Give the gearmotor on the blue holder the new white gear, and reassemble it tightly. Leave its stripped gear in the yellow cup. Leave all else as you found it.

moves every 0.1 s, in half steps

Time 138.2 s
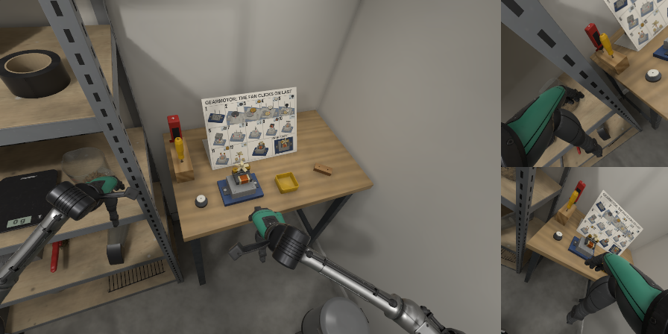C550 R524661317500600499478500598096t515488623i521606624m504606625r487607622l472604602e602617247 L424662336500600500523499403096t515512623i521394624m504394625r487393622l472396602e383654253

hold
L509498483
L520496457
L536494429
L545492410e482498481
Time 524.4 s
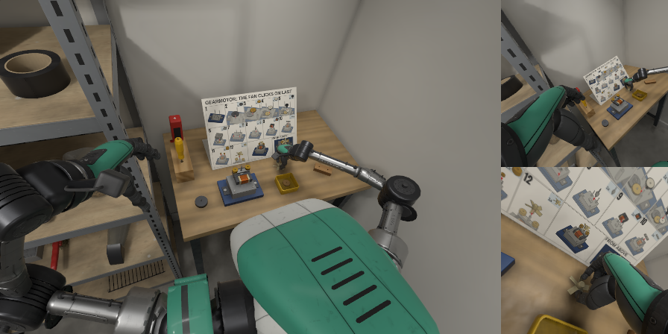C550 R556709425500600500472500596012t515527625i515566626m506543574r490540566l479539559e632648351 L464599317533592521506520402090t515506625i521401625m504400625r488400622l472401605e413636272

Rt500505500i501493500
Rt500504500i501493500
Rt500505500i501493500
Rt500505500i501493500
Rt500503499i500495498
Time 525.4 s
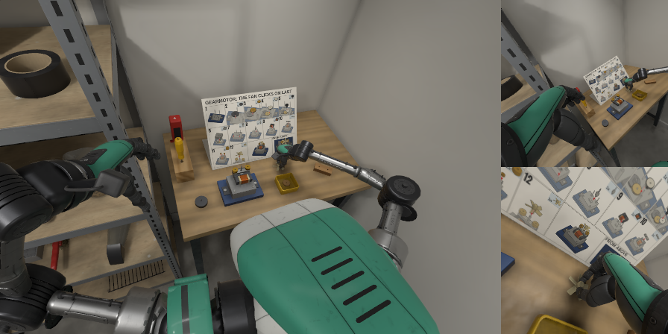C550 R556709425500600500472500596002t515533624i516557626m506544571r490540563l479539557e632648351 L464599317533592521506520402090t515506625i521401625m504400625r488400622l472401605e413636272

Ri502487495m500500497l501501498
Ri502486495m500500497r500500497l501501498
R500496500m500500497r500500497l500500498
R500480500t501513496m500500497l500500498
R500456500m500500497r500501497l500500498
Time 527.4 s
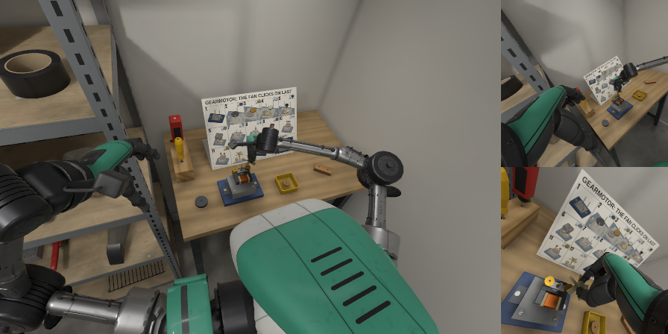C550 R519675400501600500482501598002t515533624i516556626m506545563r490543556l478541551e607629358 L463599317533592521506520402090t515506625i521401625m504400625r488400622l472401605e413636272

hold
hold
hold
hold
hold
hold
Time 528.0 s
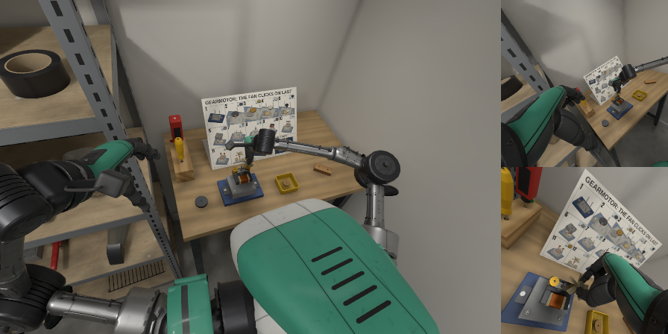C550 R518675400501600499483501598002t515533624i516556626m506545563r490543556l478541551e606629358 L464599317533592521506520402090t515506625i521401625m504400625r488400622l472401605e413636271

hold
R485504492506500503500
R471510486508500506500
R471514486507500505500
R483510494
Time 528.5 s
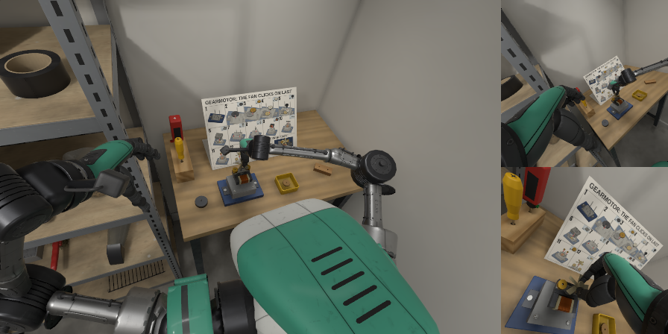C550 R513677398498600503483497598002t515533624i516556626m506545563r490543556l478541551e604629359 L464599317533592521506520402090t515506625i521401625m504400625r488400622l472401605e413636271

R493508498501500501500
R497504500
hold
R500500497
R502500496
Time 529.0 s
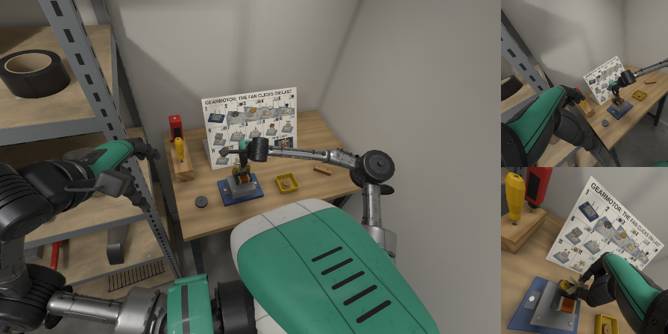C550 R512678397498600504483496598002t515533624i516556626m506545563r490543556l478541551e603630359 L464599317533592521506520402090t515506625i521401625m504400625r488400622l472401605e413636272

R503500497
R506500500
hold
R503500503
R498500504e499494499
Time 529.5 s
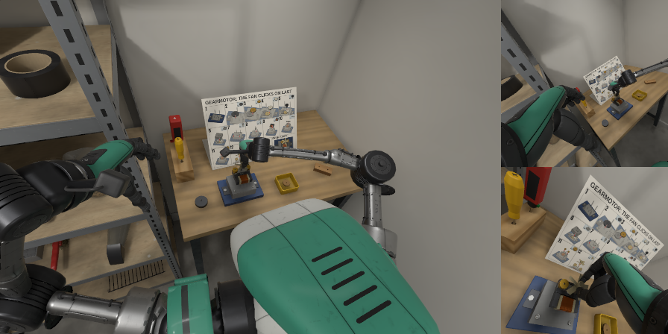C550 R513678398498600504483496598002t515533624i516556626m506545563r490543556l478541551e604630359 L464599317533592521506520402090t515506625i521401625m504400625r488400622l472401605e413636271

hold
R496502501
R497502500
R496500498
R499500496
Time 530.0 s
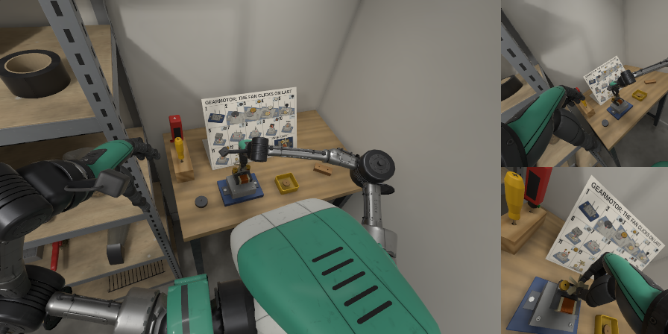C550 R512678398498600504483496598002t515533624i516556626m506545563r490543556l478541551e603629359 L464599317533592521506520402090t515506625i521401625m504400625r488400622l472401605e412636271

R502500496
hold
R503500500
R501502501
R501504501
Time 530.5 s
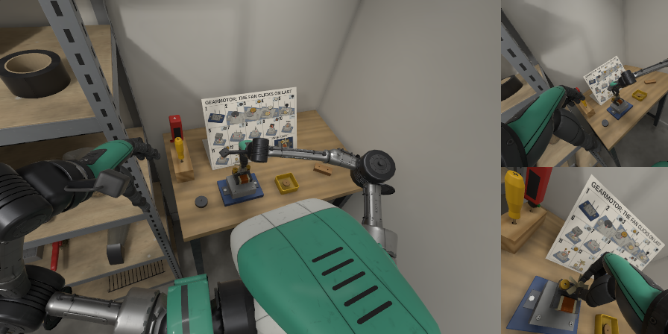C550 R513679398498600504483496598002t515533624i516556626m506545563r490543556l478541551e604630359 L464599317533592521506520402090t515506625i521401625m504400625r488400622l472401605e413636271

R500504500
hold
hold
hold
R500508500
R500516500
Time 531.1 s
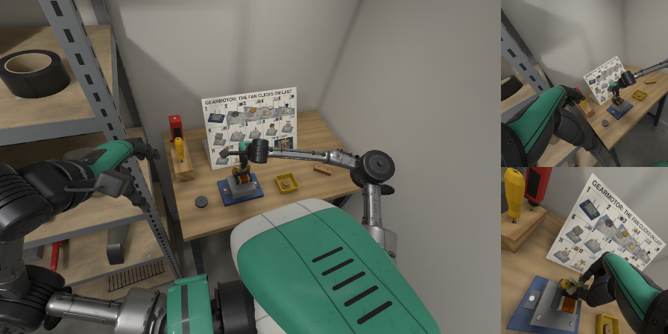C550 R512680398497600504483496598002t515533624i516556626m506545563r490543556l478541551e604630359 L464599317533592521506520402090t515506625i521401625m504400625r488400622l472401605e413636271

R501522499
R501530499
hold
R500528500
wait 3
R500514500
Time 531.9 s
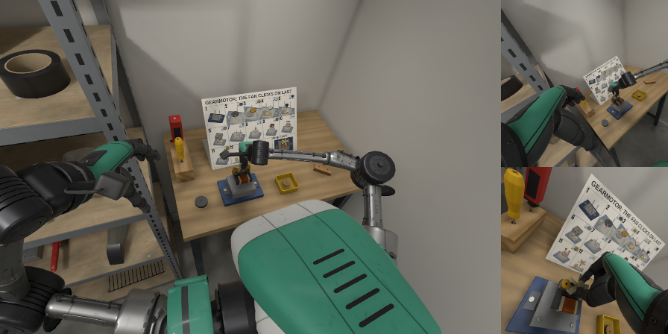C550 R513680398497600505483494598002t515534624i516556626m506545563r490543556l478541551e604631359 L464599316533592521506520402090t515506625i521401625m504400625r488400622l472401605e412636271

R501502501
R501496501
R500492500
hold
hold
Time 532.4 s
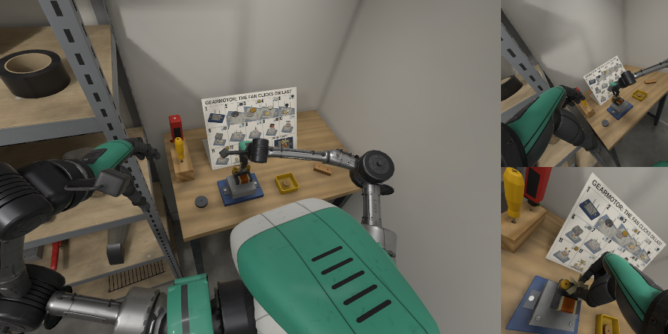C550 R513680398498600503483496598002t515533624i516556626m506545563r490543556l478541551e604631359 L464599317533592521506520402090t515506625i521401625m504400625r488400622l472401605e413636271

R500494500
hold
hold
R501498499
R501502499
hold
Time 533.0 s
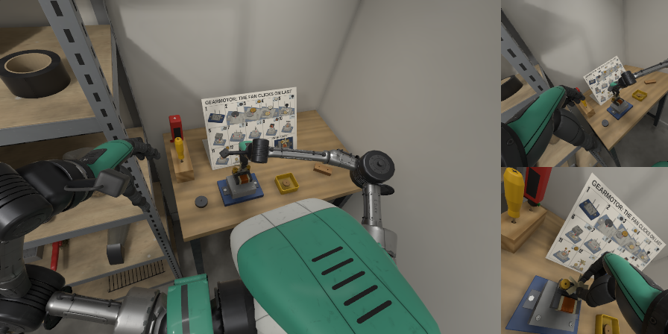C550 R513680398498600504483496598002t515533624i516556626m506545563r490543556l478541551e604631359 L464599317533592521506520402090t515506625i521401625m504400625r488400622l472401605e413636271

R500502500
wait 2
Rt501511497i502488496
Rt500505499i501495499
Rt500499500i500501500
Rt500499500
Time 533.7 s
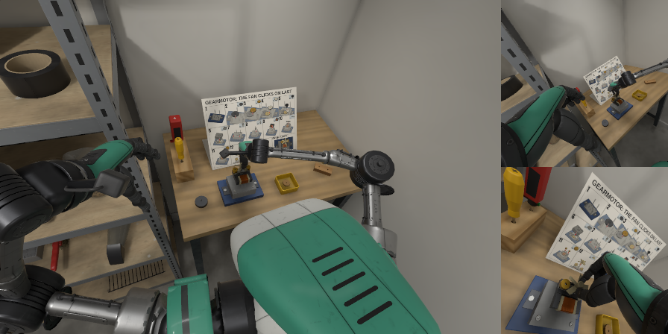C550 R513680398498600504483496598004t515532624i516557626m506545563r490543556l478541551e604631359 L464599317533592521506520402090t515506625i521401625m504400625r488400622l472401605e413636271

Rt500498500i500502500
Rt500498500i499502500
Rt500496500i499505500m500500501
Rt500491500i499513499m500500502r500500503l501498503
Rt500494500i499511499m500499507r500498506l500498505
Rt500497500i500507500m500499504r500496505l500499504
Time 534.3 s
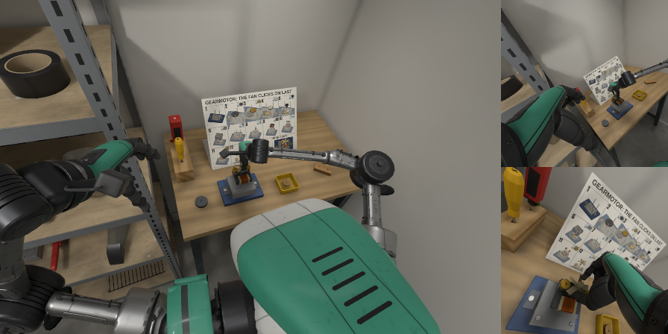C550 R513680398498600504483496598017t515524625i515568625m506545565r490543559l479540553e604631360 L464599317533592521506520402090t515506625i521401625m504400625r488400622l472401605e413636271

Rm500499507r500498505l500499502
Rm500500505r500500502l500500502
Rm500500505r500500502
Rr500500502
Rm500500502l500500502
Rr500500502
